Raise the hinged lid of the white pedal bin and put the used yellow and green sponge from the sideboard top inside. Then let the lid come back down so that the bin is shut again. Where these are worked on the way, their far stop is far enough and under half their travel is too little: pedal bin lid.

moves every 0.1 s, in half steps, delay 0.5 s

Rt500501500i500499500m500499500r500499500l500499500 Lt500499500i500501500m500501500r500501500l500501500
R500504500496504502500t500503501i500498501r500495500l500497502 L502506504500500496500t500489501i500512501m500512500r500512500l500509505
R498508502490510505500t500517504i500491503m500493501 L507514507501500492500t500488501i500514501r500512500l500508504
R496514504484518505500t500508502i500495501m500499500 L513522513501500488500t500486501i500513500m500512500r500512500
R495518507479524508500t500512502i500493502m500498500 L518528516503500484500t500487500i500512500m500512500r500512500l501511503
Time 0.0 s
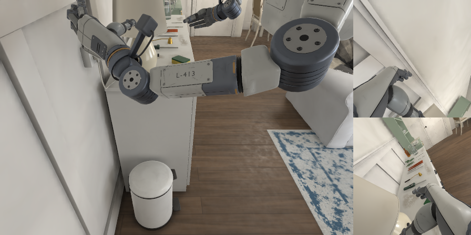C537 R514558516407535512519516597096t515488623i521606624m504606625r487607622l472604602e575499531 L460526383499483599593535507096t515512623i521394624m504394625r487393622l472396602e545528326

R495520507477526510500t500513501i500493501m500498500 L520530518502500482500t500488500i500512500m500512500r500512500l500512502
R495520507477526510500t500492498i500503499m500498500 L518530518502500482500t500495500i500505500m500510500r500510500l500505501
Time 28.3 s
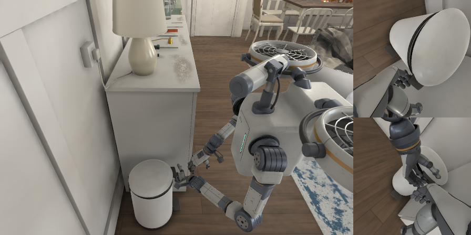C537 R537743453514598512404517476070t515504624i521590626m504589625r488590621l472592608e599682504 L505744447466503594520403511050t515486625i521420626m504421625r488420622l473418609e571698359

L551502441
L536502459
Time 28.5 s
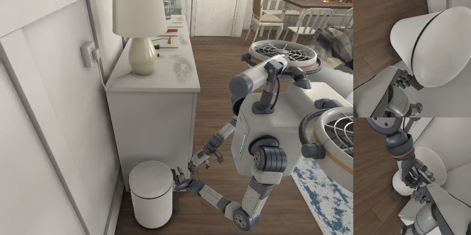C537 R537743453514598512404517476070t515504624i521590626m504589625r488590621l472592608e599682504 L506748446466503594520403511049t515486625i521421625m504421625r488420622l473418609e571698357

L518500480
hold
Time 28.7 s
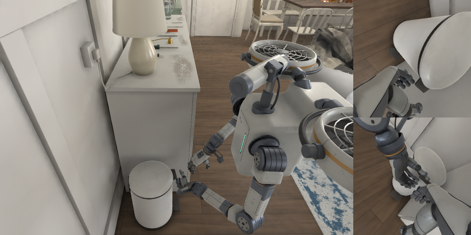C537 R537743453514598512404517476070t515504624i521590626m504589625r488590621l472592608e599682504 L511748440466504594519403511049t515486625i521421625m504421625r488420622l473418609e577697351

hold
hold
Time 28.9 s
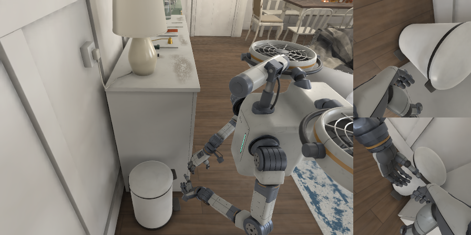C537 R537743453514598512404517476070t515504624i521590626m504589625r488590621l472592608e599682504 L518749432466504594519403511050t515486625i521421625m504421625r488420622l473418609e581694345

hold
hold
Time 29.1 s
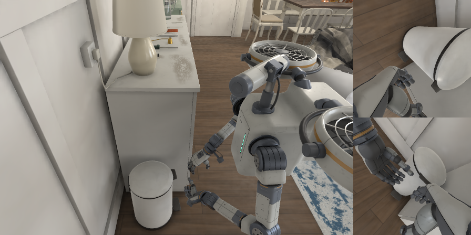C537 R537743453514598512404517476070t515504624i521590626m504589625r488590621l472592608e599682504 L520749429466504594519403511050t515486625i521421625m504421625r488420622l473418609e583693342

hold
hold
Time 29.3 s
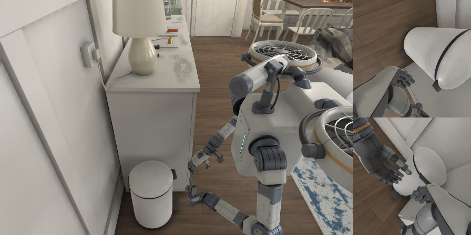C537 R537743453514598512404517476070t515504624i521590626m504589625r488590621l472592608e599682504 L521749429466504594520403511050t515486625i521421625m504421625r488420622l473418609e583693342

hold
hold
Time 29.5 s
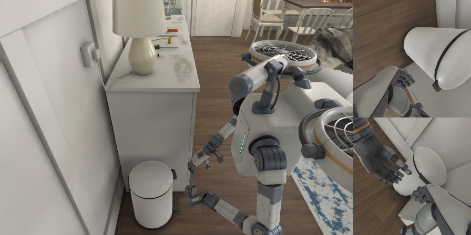C537 R537743453514598512404517476070t515504624i521590626m504589625r488590621l472592608e599682504 L521749429466504594520403511050t515486625i521421625m504421625r488420622l473418609e583693342

hold
hold
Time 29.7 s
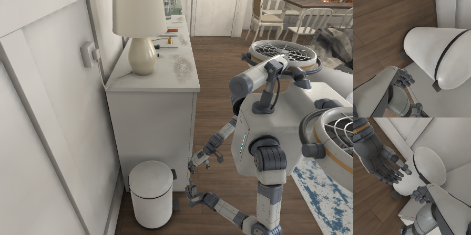C537 R537743453514598512404517476070t515504624i521590626m504589625r488590621l472592608e599682504 L521749429466504594520403511050t515486625i521421625m504421625r488420622l473418609e583693342

hold
hold
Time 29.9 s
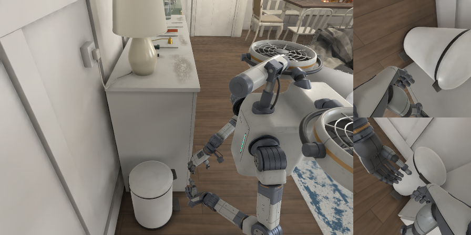C537 R537743453514598512404517476070t515504624i521590626m504589625r488590621l472592608e599682504 L521749429466504594520403511050t515486625i521421625m504421625r488420622l473418609e583693342

done
